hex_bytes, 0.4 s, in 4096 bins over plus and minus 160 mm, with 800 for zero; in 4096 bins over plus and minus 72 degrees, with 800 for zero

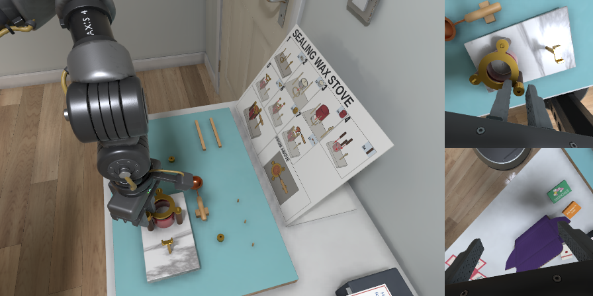R -48 301 -144, 0 100 0, 28 0 96, 110. L -129 552 270, 0 100 0, -28 0 -96, 22. Base. Camera 663, 3 78 63, 100 -4 0

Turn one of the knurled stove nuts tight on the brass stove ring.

8008008008008008000008008008007FE8032C0CD0800800800
